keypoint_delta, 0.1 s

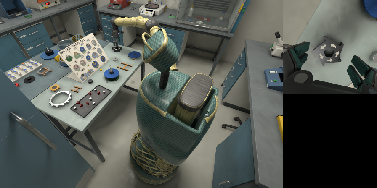R -270 760 1487, -1 100 -8, -10 -8 -99, 112. Base. Camera 837, 1 74 68, 100 -2 0

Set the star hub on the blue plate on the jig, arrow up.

R500512504501493519498509509 B500500500
